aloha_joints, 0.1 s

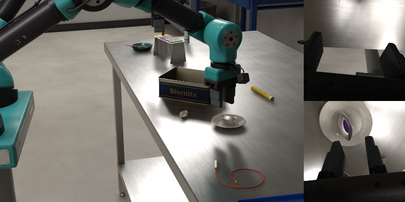R joints -5 50 74 -24 59 78, 755 -254 77, 1 0 -100, -87 -50 -1, 35. L joints -1 30 94 -24 59 13, 638 343 172, 0 0 -100, 0 -100 0, 94. Camera 425 -1591 589, 9 93 -35, 99 -10 -2
[-0.013, 0.528, 1.633, -0.410, 1.024, 0.234, 1.00, -0.081, 0.877, 1.297, -0.415, 1.025, 1.354, 0.37]

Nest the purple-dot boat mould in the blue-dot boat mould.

[-0.013, 0.528, 1.633, -0.411, 1.024, 0.235, 1.00, -0.102, 0.783, 1.392, -0.412, 1.032, 1.373, 0.64]
